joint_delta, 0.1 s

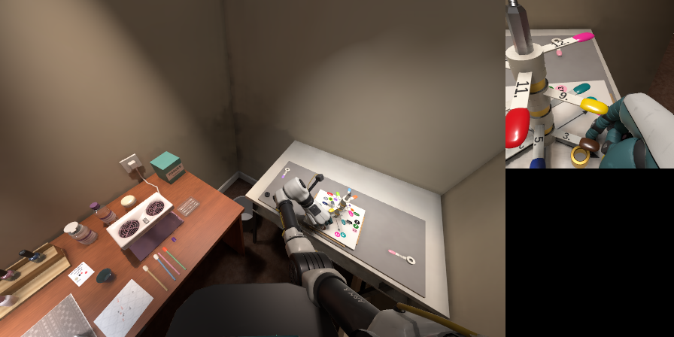R joints 26 -5 54 -45 -106 165, 444 -332 822, 23 -48 -85, -90 -44 0, 24, tips 15 20 124, 15 74 126, 6 44 74, -10 40 66, -22 39 60. Torso joints 411. Base. Camera 77 -5 1516, 70 -1 -72, -2 -100 0

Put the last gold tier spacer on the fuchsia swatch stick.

R505505483507512507501t500500500m500500499l500500500 B500500500
